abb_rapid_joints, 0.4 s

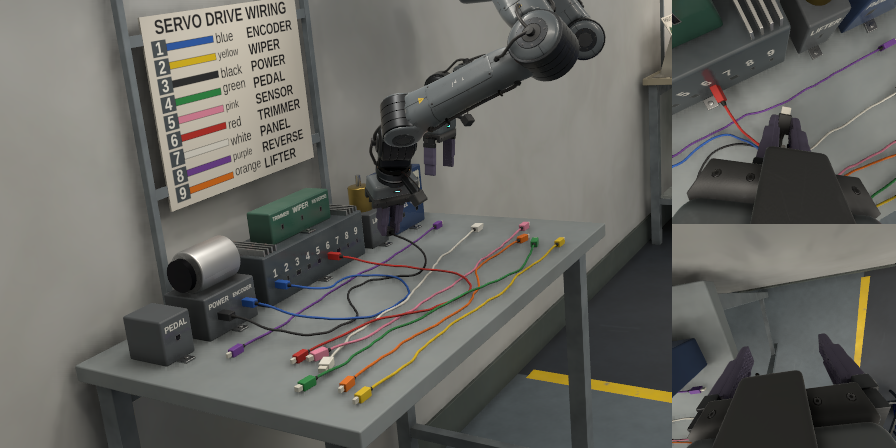R joints -39 4 -6 121 11 -76 14, 221 -238 907, 9 -2 -100, -29 -96 -1, 94. L joints -39 39 5 112 -50 -27 15, 235 306 909, 24 -35 -91, -82 -57 0, 17. Torso joints 639. Base. Camera -197 2014 1411, 29 -92 -27, -96 -27 -11
T_ROB_R: MoveAbsJ [-38.9,3.9,-6.2,120.7,10.9,-76.2,13.7], vmax, fine, tool0;
T_ROB_R: g_MoveTo 94.0;
T_ROB_L: MoveAbsJ [-39.3,39.4,5.4,112.2,-50.4,-26.7,15.1], vmax, fine, tool0;
T_ROB_L: g_MoveTo 16.8;
Set_torso [638.6];
Set_base [0.0,0.0,0.0];

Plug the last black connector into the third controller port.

T_ROB_R: MoveAbsJ [-39.0,4.0,-6.3,120.8,10.9,-76.3,13.7], vmax, fine, tool0;
T_ROB_L: MoveAbsJ [-40.2,37.6,13.5,107.2,-48.4,-24.4,22.3], vmax, fine, tool0;
T_ROB_L: g_MoveTo 0.0;
